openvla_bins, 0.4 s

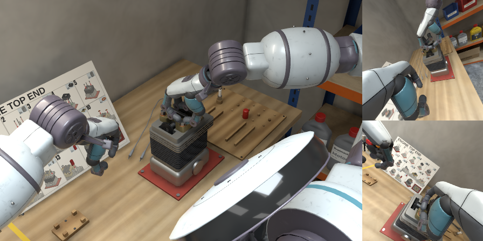R 7 2 1143, 2 76 65, -78 -39 49, 0, tips 24 45 133, 31 71 136, 8 56 79. L -184 103 1027, 1 76 65, -27 62 -73, 12, tips 24 -35 134, 26 -81 136, 9 -54 93. Base. Camera 1786, -1 -76 -65

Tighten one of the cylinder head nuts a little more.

129 128 126 128 160 155 1 128 128 128 128 128 128 128 128 128 128 128 128 128 128 128 26 128 128 128 128 128 128 128 128 128 128 128 128
